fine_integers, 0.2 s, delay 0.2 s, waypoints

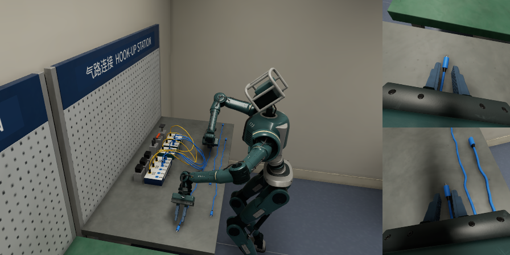R 383 -198 38, 2 -72 -69, -100 -3 0, 24. L 431 584 41, 2 71 -71, 100 -6 -3, 24. Base. Camera 183 1665 1101, 17 -88 -44, -98 -20 3
38325,-19774,3845,17774,-17193,7591,2389,43141,58411,4094,-18179,-16976,-7270,2428,0,0,0

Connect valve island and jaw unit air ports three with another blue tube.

38290,-21618,1245,17746,-17243,7576,2389,43371,60294,1494,-18192,-17088,-7309,2428,0,-11,0
